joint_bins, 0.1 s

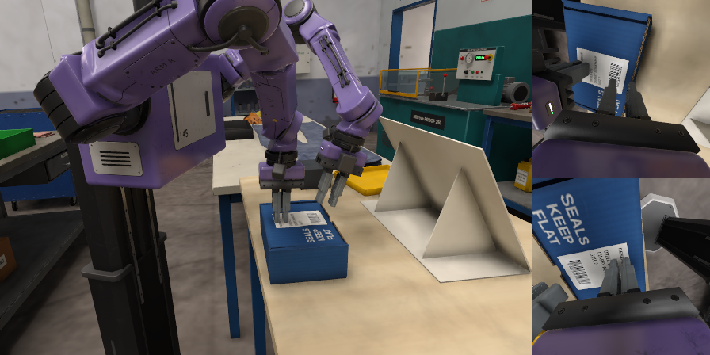R joints 118 9 58 120 -57 -63 4, 313 7 89, -3 -1 -100, -94 -35 3, 9. L joints 127 12 40 101 -13 -65 -6, 411 47 123, -29 -11 -95, 89 34 -32, 20. Torso joints 833. Base. Camera 478 -678 413, -26 91 -31, 96 26 -4

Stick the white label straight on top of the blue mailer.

128 128 128 128 128 128 128 25 128 128 128 128 128 128 128 55 128 128 128 128
